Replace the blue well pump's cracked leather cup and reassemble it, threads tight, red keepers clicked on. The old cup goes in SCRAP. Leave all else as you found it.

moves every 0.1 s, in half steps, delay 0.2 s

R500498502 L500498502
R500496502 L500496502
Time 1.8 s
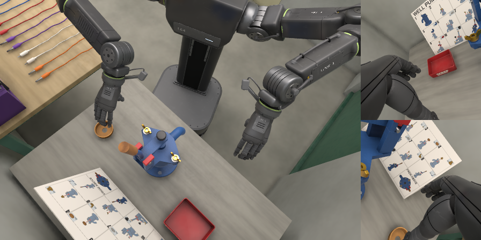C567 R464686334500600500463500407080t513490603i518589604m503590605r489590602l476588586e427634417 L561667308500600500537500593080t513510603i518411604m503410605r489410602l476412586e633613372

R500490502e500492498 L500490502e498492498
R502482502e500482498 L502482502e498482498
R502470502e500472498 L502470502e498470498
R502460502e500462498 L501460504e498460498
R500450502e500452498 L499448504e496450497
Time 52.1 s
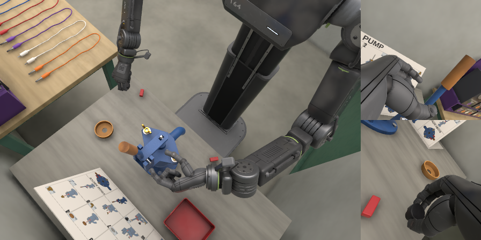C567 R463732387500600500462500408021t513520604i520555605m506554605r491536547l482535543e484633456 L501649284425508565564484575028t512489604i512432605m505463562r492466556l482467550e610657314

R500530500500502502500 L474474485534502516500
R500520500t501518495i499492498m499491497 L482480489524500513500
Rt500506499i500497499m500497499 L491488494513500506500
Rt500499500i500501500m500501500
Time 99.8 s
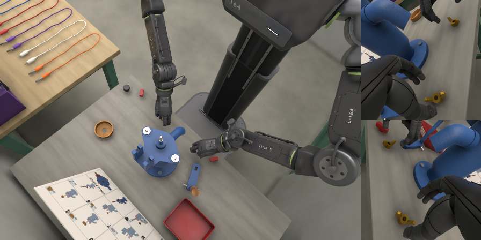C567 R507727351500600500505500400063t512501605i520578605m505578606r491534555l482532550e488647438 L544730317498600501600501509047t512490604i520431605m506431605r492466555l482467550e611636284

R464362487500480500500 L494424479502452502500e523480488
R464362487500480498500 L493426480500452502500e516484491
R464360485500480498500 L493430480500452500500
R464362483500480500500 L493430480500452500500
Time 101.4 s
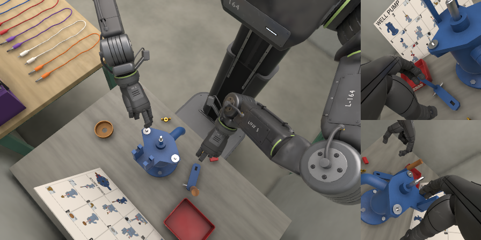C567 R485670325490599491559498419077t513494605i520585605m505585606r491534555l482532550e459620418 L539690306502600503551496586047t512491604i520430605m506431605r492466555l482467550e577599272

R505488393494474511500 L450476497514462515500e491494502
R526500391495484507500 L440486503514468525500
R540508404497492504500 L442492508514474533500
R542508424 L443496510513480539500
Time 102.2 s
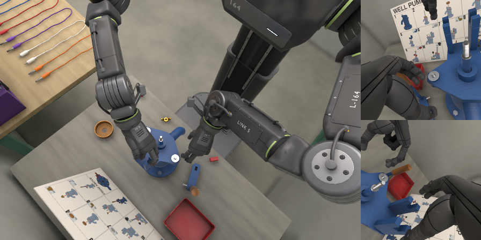C567 R490668297486598485573500431077t513494605i520585605m505585606r491534555l482532550e465622391 L521684306471594515523492597047t512491604i520430605m506431605r492466555l482467550e579603273

L466502508503500549500e556570506
L470502507501502551500e557572511
L475502505500500547500e548566515
L477502506499500538500e538558517
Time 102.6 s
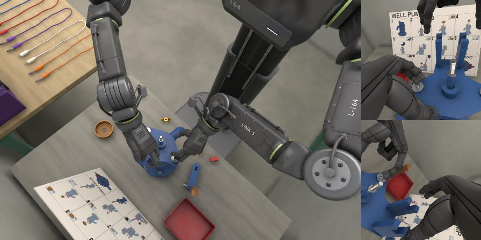C567 R490668297486598485572500431077t513494605i520585605m505585606r491534555l482532550e465622391 L514684308447583517523495597047t512491604i520430605m506431605r492466555l482467550e586614274

L483502505499498526500e522540514
Le513524508
hold
L500498502
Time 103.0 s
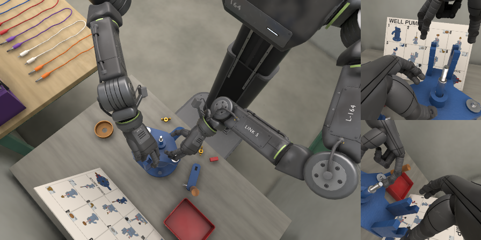C567 R490668297486598485572500431077t513494605i520585605m505585606r491534555l482532550e465622391 L510685308433573516523500597047t512491604i520430605m506431605r492466555l482467550e591622276

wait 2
Lt500501500i500499500
Lt500505501i498494501m499509498
Lt500512501i496487501m499525484
Lt500516500i494484499m499530468
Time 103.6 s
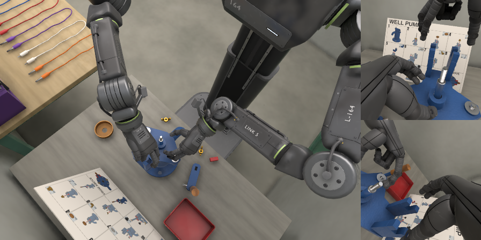C567 R490668297486598485572500431077t513494605i520585605m505585606r491534555l482532550e465622391 L510684308432572516523500597049t512492604i519429606m505432605r492466555l482467550e591622276

Lt501515498i495487497m500523464
Lm500509474
Lm501502490
Lm501501495
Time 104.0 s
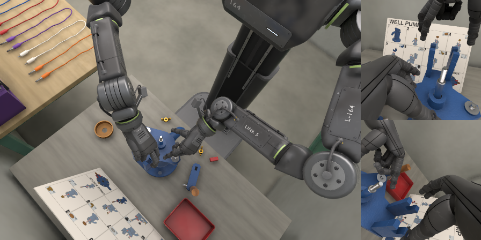C567 R490668297486598485572500431077t513494605i520585605m505585606r491534555l482532550e465622391 L510684308432572516523500597058t513509604i513413605m505463568r492466555l482467550e591622276

Lm501500497
Li500498499
Lm500500499
hold
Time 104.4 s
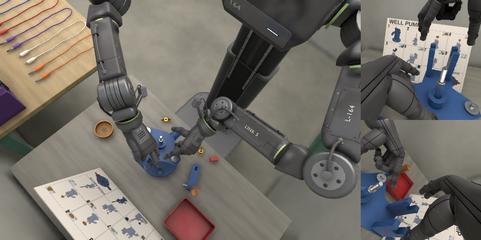C567 R490668297486598485572500431077t513494605i520585605m505585606r491534555l482532550e465622391 L510684308432572516523500597059t513511603i513414605m506463562r492466555l482467550e591622276

R502500500t500501500i500499500 L502500502t500491501i500504500
R502504500t500511502i500494501m500495500r500500499l500500499 L497504504t500486501i500509500
R502510502t500502501i500498501m500499500r501500500l501500500 L493510505t500484501i500511500e504516509
R502520502t500498500i500501500 L485518505t500487500e505530517
R502530502r500500501 L478524508t499494500i499508499e506540523
R504538503500498500500 L474528509t499494500i499504500e503546529
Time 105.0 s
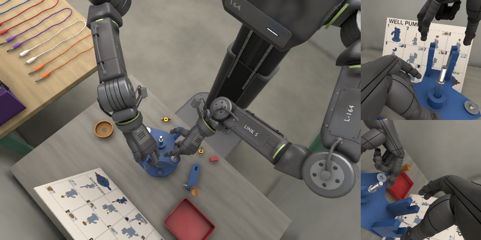C567 R490669297486598485572500431070t513499606i520582606m505582606r492534555l482532550e465623391 L509685308432572516523500597039t513496604i513425606m505463563r492466555l482467550e592624277

R502542502 L474528509t500497500i500505500e501544529
R502542502 L479524506t501491500i501507500m500500499e502536525
R502538502 L487516506t500501500i500501500m499500500e503526519
R502528500 L493508503t500501500i499500500m499500500
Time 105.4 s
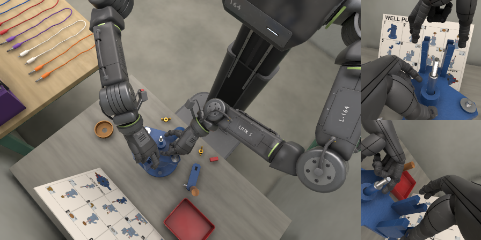C567 R490676297486598485573500432076t513495605i520584605m505584606r492534556l483532550e467625391 L504690310433572516523500597030t512490604i513431605m505463562r492466555l482467550e592631282

R502520502 Lt500502500i500498500m500500501
R502510502
hold
hold
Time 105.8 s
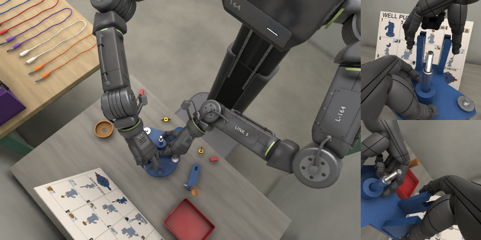C567 R490681297486598485573500432076t513495605i520584605m505584606r492534556l483532550e468627390 L503692310432572516523500597028t513489604i513432605m505464563r492466555l482467550e592633283

Rt500503500i500496500m500497500 Lt500496500i500504500
Rt500504500i500495500m500496500 Lt500495500i500505500
Lt500495500
Rt500503500i500496500m500496500 Lt500495500i500505500
Rt500503500i500496500m500496500 Lt500496500i500505500
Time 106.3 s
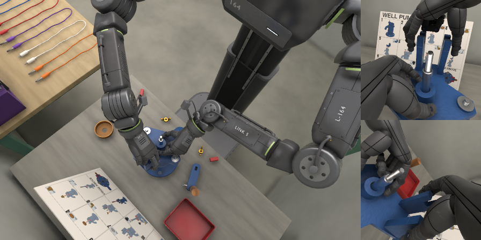C567 R490681297486598485573500432069t513498605i520580606m505581606r492534556l483532550e468627390 L503692310432572516523500597023t513485605i513436605m505464563r492466555l482467550e592633283

Rt500503500i500496500m500496500 Lt500496500i500505500
Rt500503500i500496500m500495500 Lt500496500i500505500
Rt500503500i500496500m500495500 Lt500497499i500504499m500500499
Ri500496500m500495500 Lt502478493i503522492m500500498r500500498l501500499
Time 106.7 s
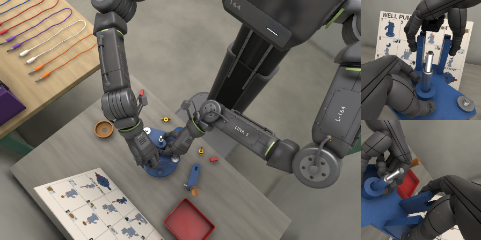C567 R490681297486598485573500432061t513502605i520575606m505576606r492534556l483532550e468627390 L503692310432572516523500597017t513482605i513440606m505464563r492466555l482467550e592633283

Rt500500499i500501500m500500499 Lt504461482i506537480m500500497l501500498
Rt500513500i500494500m500494499r500500499l500500499 Lt506455474i508542473m500500497r500500497
Rt502533496i499484499m500484497r500500497l500500498 Lm500500497l501500498
Rt504549486i498474496m499475493 Lt507456474i508543472m500500497r500500498l500500498
Rt504549484i498473495m499474492l501500498 Lr500500498
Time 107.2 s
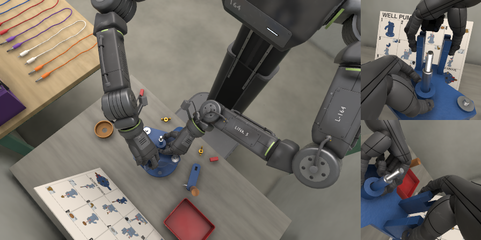C567 R490681297486598485573500432056t513505605i520573605m505573605r492534555l483533550e468627390 L503692310432572516523500597013t512479604i513442605m505463560r492466553l482467548e592633283

Rt505549482i498471494m499472491r500500498l501500498 Lt507458475i509545471m500500497r500500498l500500498
Rr500500498
Rr500500498l500500498 Lm500500497r500500498l500499498
Rr500500498l500500498
hold
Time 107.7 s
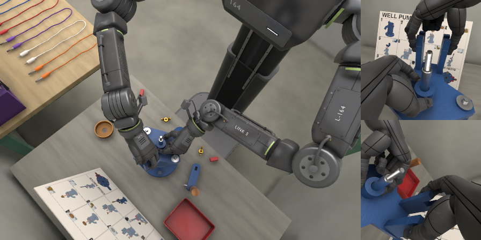C567 R490681297486598485573500432053t513507605i519573605m504572605r492534551l483533546e468627390 L503692310432572516523500597012t512477603i513441605m505463554r492466550l482466545e592633283

Rr500500498l500500498 Lm500499498r500499498l500499498
hold
hold
Rm500473492r500501498l500501499
Lr500499499
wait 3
Rt504549483r499501499l500501500
hold
hold
R502494502 L502494500
R502488502 L502490500e508506501
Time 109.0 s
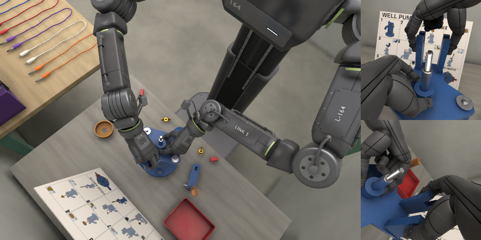C567 R490681297486598485573500432053t512507605i519573605m505573605r491535547l482535543e468627390 L503692310432572516523500597013t512477603i513441605m505462553r492465547l482465543e592633283

R502478502 L502478500e514506501
R504466503 L502466500e518504499
R504452503 L504454501e520502500
R504444503 L504446501e522502500
R504430503 L504436501e525502498
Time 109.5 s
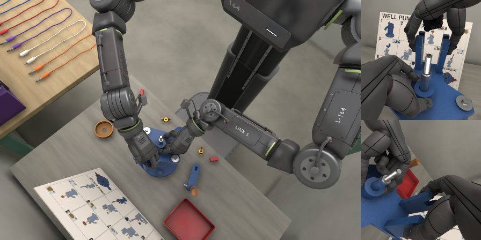C567 R490678297486598485573500432053t512507605i520573605m505573605r491535547l482535543e467626391 L503689310433572516523500597012t511477603i512441605m505462553r492465547l482465543e595634284

R502422502 L502428500e523502498
R502416502 L502420500e514492492
R501414504 L504412501e505484487
R500418510500502500500 L503414507500502502500e495478485
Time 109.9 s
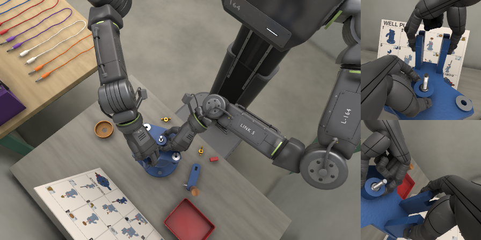C567 R490668297486598485573500432053t513507605i519573605m505572605r491535547l482535543e464621391 L503679310433572516523500597012t511476603i512440605m505462552r492465547l482465543e598635283

R494424521500504500500 L497422518500504502500e484480485
R484440544500510500500 L488440534500510502500e473486493
R472456566500516500500 L476456555500518500500e461494503
R459474592502522500500 L466472575500524500500e449500511
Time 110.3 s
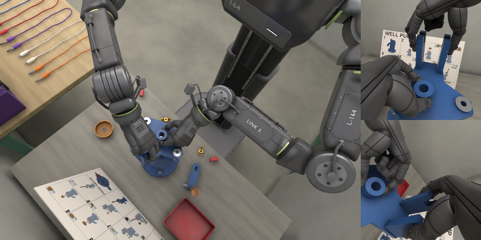C567 R489656298486598485572500430053t513507605i519573605m505572605r491535547l482535543e461616393 L502667311432572517524500597012t510476603i512440605m505462552r492465547l482465543e597632281

R451486609502528500500 L459484590500528500500t510459476r499499500e441506520
R448494618502530500500 L455492600500530500500e434508525
R447498622500532500500 L453496601500532502500e434506528
R447498622500530500500 L455496602500534502500e433504530
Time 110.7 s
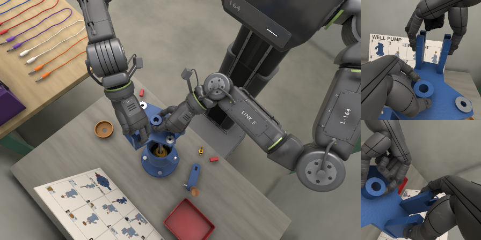C567 R482652312484598487562500422053t513507605i519573605m504572605r491535547l482535543e457614410 L497663323435572525536500593012t510477603i512440605m505462552r492464547l482465543e588633284

R447500620502530500500 L455498600500534502500e433500532
R450504617502530500500 L456502596500532500500t511459475e437502535
R454510607502528500500 L459508590500530500500e442504538
R463530591502524500500 L468528575500524500500e457510537
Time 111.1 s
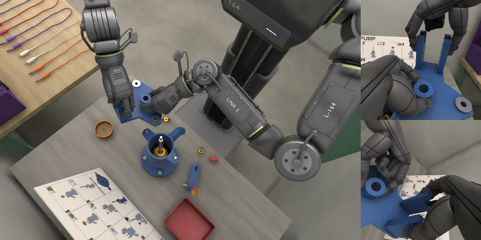C567 R472652332482598489547499412053t513507605i519573605m504572605r491535547l482535543e457609432 L488664340441572537553500585012t510477603i512440605m505462552r491464547l482465543e577634289

R473550568502518500500 L477550557500518500500e473516534
R486578542 L488578534500512500500e492526533
R496598522502506500500 L495598515e506534534
R501612508t503549483r500501500 L501612504e514538535
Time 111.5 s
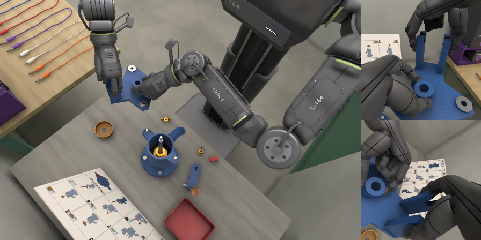C567 R465658346481598492535499406053t513507605i519573605m505572605r491535547l482535543e460605444 L483669352447572544564500577012t511477603i512440605m505462552r491464547l482465543e572636295

R506620503 L504618501e515540537
R506622501 L506622499e512540543
R508622501 L506622499e510540547
R506618501 L506618499e507538552
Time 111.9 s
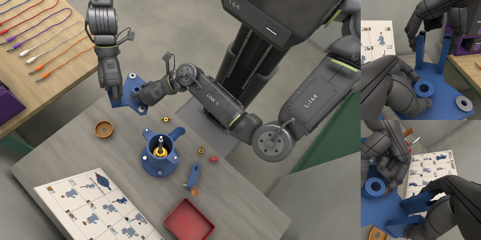C567 R464677348481598493533500406053t512507605i519573605m504572605r491536547l482535543e462612442 L482688353448572545565500576012t511477603i512440605m505462552r491464547l482465543e574643301

R508612501 L506612499e504534554
R506590499 L506588499e501528549
R508564499 L507564497e505524542
R506534499 L507534497e503518527
